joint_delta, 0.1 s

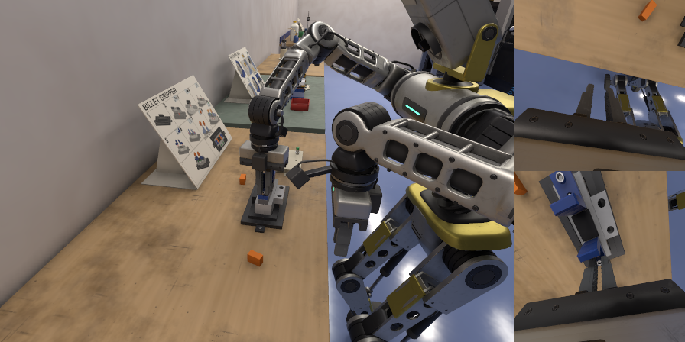R joints 117 -4 -128 77 -50 63 170, 459 36 92, 0 0 -100, -95 32 0, 8. L joints 118 76 -106 127 -78 95 40, 330 300 152, 0 0 -100, -17 -99 0, 21. Torso joints 380. Base. Camera 466 697 507, 1 -88 -48, -100 -2 0

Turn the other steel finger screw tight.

R499500500500499499500510 B500500500
